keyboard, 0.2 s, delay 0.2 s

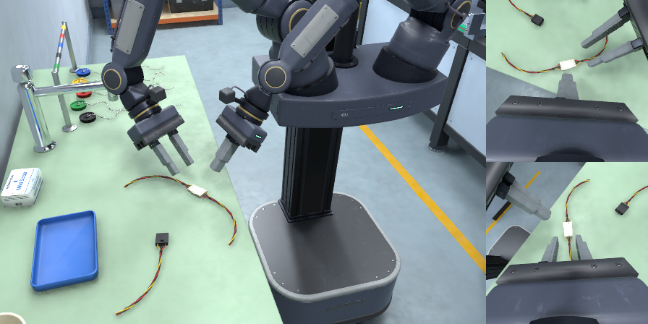R -134 589 778, 54 72 -43, -62 0 -78, 34. L -55 585 772, -54 78 -32, -52 0 85, 0. Camera 641, 0 60 80, 100 0 0

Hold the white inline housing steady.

-
